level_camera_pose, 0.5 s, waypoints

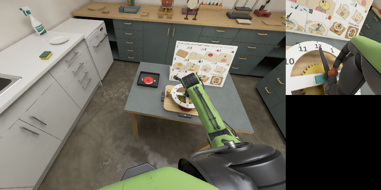R 304 576 466, 3 100 2, 76 -4 65, 9, tips 17 30 107, 18 62 109, 6 46 63, -10 43 56. Base. Camera 669, 0 79 61, 100 0 0
R576644367503600502576496565009t500500500i500500500m500500500r500500500 B500500500

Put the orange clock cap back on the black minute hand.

R576644367503600502576496565021t500492499i499510499m500499510r500497509
